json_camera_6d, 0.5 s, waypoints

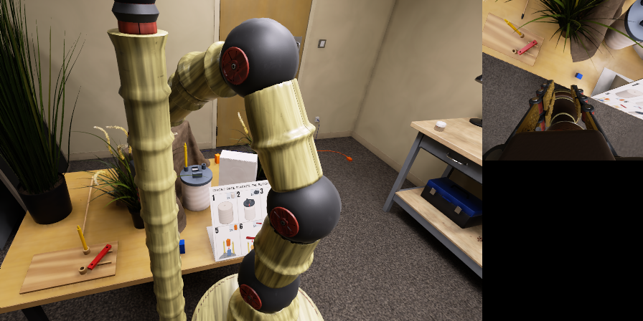R -286 128 883, -16 73 66, 73 -37 58, 34. Base. Camera 943, 7 -84 -54
{"arm": {"position": [-0.286, 0.128, 0.883], "rotation": [-0.663, -0.577, 0.477, 0.732, -0.366, 0.575], "gripper": 0.034}, "base": [0.000, 0.000, 0.000]}

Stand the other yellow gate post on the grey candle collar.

{"arm": {"position": [-0.457, 0.237, 0.909], "rotation": [-0.187, -0.825, 0.533, 0.971, -0.072, 0.230], "gripper": 0.034}, "base": [0.000, 0.000, 0.000]}
